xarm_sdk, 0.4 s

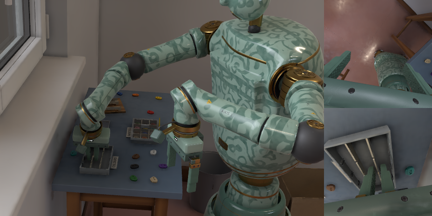R 565 -133 23, -14 -32 -94, 91 -40 0, 13. L 455 280 190, -1 0 -100, 0 -100 0, 110. Base. Camera 963 1216 868, -39 -82 -42, -92 39 7
right.set_servo_cartesian([565.2, -132.7, 23.2, 179.9, 20.2, 66.2])
right.set_gripper_position(97)
left.set_servo_cartesian([455.1, 279.8, 189.9, 179.8, 0.4, -0.1])
left.set_gripper_position(850)
base.move(0.0, 0.0, 0.0)

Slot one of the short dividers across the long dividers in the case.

right.set_servo_cartesian([553.0, -143.8, 43.8, 178.5, 18.7, 61.2])
right.set_gripper_position(121)
left.set_servo_cartesian([455.0, 279.6, 190.0, 179.8, 0.4, -0.1])
base.move(0.1, 0.0, 0.0)
